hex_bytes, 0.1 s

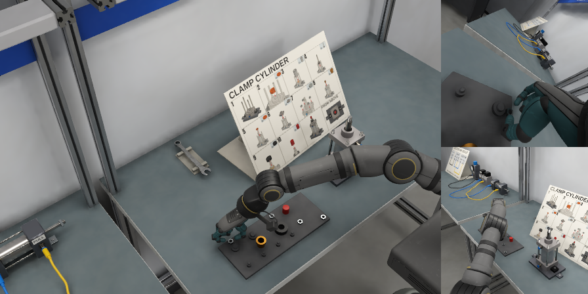R -14 1206 801, 0 100 0, -98 0 -18, 13, tips 14 21 91, 14 57 91, 5 37 63. Base. Camera 1220, -2 72 69, 100 3 0

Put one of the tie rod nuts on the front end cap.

800801814800800800D8F800800800800800800800800800800800800
